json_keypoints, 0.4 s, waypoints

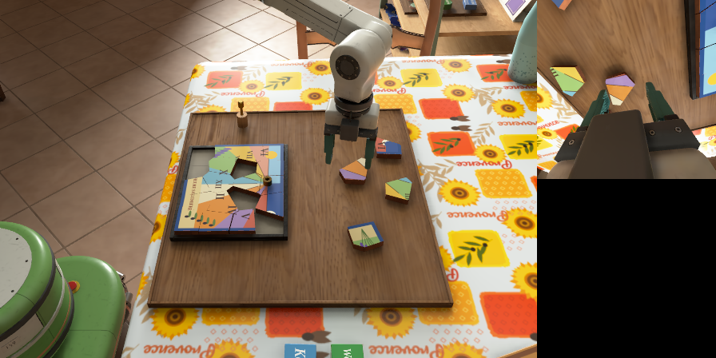R 837 42 57, -1 0 -100, -98 21 1, 67. Base. Camera 730 -780 759, -5 74 -68, 100 3 -4
{"arm": {"points": [837.1, 42.0, 177.3, 878.9, 32.9, 57.1, 794.1, 51.2, 57.5]}, "base": [0.0, 0.0, 0.000]}

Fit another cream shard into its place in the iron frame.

{"arm": {"points": [846.8, 41.8, 167.0, 889.3, 32.7, 47.0, 804.6, 51.3, 46.9]}, "base": [0.4, -0.2, -0.001]}
